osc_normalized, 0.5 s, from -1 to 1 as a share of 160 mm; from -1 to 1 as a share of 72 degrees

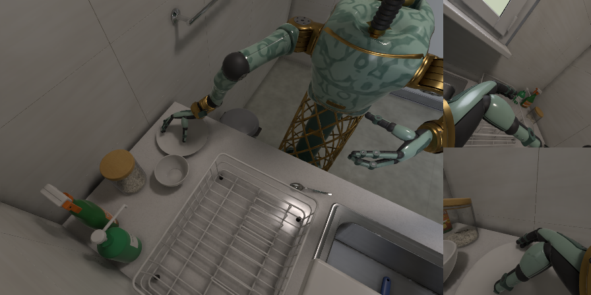R 415 -463 35, 74 0 -67, 9 -99 9, 78, tips 13 -5 105, 17 85 106, 4 85 106. L 368 56 354, 1 -99 -11, -99 -3 14, 81, tips 13 10 103, 18 -89 104, 3 -89 105. Camera 735 -45 751, -43 -28 -86, -51 86 -2

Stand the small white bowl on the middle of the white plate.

[-0.019, 0.033, 0.095, 0.000, 0.000, 0.000, -0.98, -0.001, -0.008, 0.002, 0.000, 0.011, 0.000, 0.000, 0.000, 0.000, -0.010, 0.014, 0.002, -0.001, -0.001, 0.001, -1.00, 0.000, 0.000, 0.000, 0.000, 0.000, 0.000, 0.000, 0.000, 0.000]
